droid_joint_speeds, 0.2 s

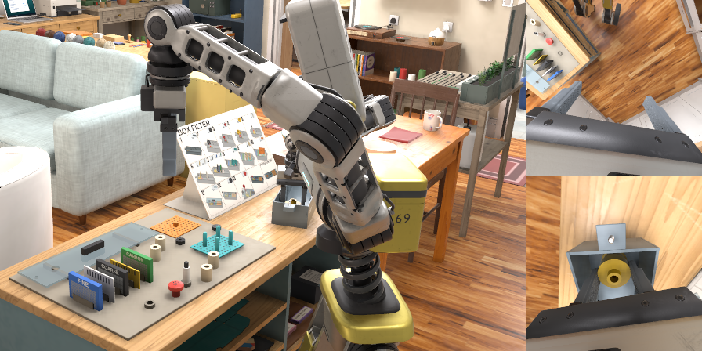R joints 82 139 -113 100 -88 61 -120, 21 -609 54, 0 0 -100, 98 -18 0, 50. L joints 154 36 -123 77 -44 112 -145, 392 242 512, 0 0 -100, 0 100 0, 110. Torso joints 445. Base. Camera 382 1289 878, -13 -93 -35, -99 12 5

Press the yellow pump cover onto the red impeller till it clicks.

[-0.06, -0.09, -0.12, -0.07, 0.06, -0.18, -0.02, 0.64, 0.00, 0.01, 0.00, 0.04, 0.00, -0.02, 0.02, 0.00, 0.009, 0.000, 0.000, 0.00]
